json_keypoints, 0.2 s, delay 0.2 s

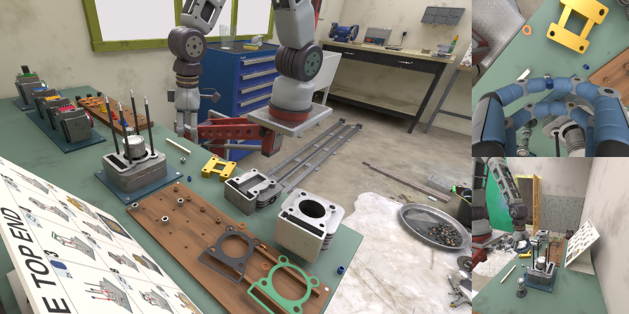R 193 -431 105, -1 -3 -100, 75 -66 2, 6, tips 18 -11 130, 18 10 130, -18 6 129, -18 -6 129. Camera 717 -839 445, -53 66 -53, 75 66 7
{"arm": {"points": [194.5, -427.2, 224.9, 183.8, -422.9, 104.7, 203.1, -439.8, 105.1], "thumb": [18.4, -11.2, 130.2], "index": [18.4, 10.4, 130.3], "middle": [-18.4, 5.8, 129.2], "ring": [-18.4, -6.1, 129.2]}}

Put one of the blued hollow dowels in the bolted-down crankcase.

{"arm": {"points": [154.7, -475.9, 337.9, 144.0, -476.9, 217.9, 163.8, -479.5, 217.9], "thumb": [18.4, -4.5, 126.6], "index": [18.4, 0.3, 124.2], "middle": [-18.4, -2.3, 124.2], "ring": [-18.4, 2.4, 124.1]}}
